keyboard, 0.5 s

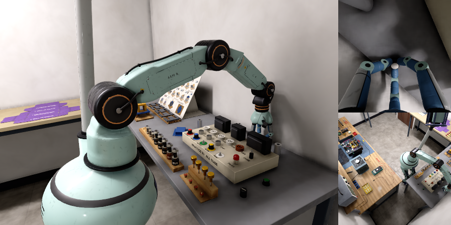R 421 473 888, 6 100 1, -72 3 70, 15, tips 0 -14 146, 13 7 146, -15 9 146. Base. Camera 493, -2 33 94, 100 5 0

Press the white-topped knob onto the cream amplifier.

> a1 r20 s1 x15 thumb 0 2 -1 index -2 -1 -2 middle 2 -1 -2
